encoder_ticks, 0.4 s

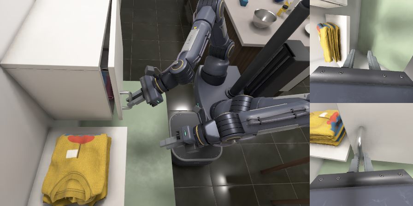R joints -44 50 15 71 -77 51 76, 560 209 1170, 80 19 -58, 23 -97 0, 12. L joints -21 -17 -35 121 -28 22 -94, 430 368 1136, 75 2 -66, -66 -2 -75, 33. Torso joints 544. Base. Camera 532 553 1735, -10 -51 -85, -100 5 9
1551,2615,2222,2857,1169,2632,2907,12,1810,1854,1652,3425,1731,2304,980,33,544,0,0,2048

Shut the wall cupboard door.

1555,2653,2219,2790,1186,2648,2872,0,1809,1853,1651,3425,1732,2305,979,33,544,0,0,2048
